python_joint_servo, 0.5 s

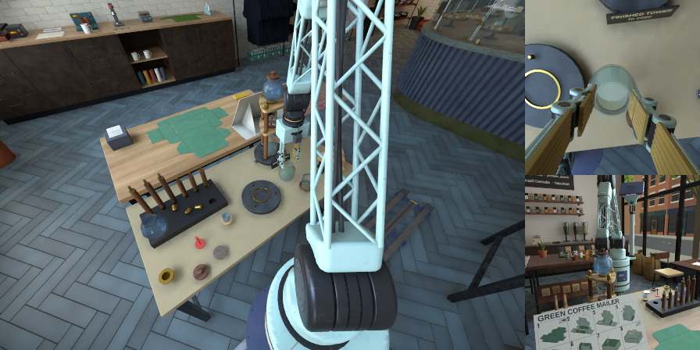R joints 36 38 126 -3 15 -18, 521 -364 892, 0 -2 -100, -26 -97 2, 51. Torso joints 154. Base. Camera 42 163 1581, 53 -40 -75, -60 -80 0
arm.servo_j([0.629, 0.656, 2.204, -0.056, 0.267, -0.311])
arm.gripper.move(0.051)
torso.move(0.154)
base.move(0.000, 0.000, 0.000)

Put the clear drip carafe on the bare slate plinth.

arm.servo_j([0.454, 0.617, 2.327, -0.013, 0.197, -0.179])
arm.gripper.move(0.041)
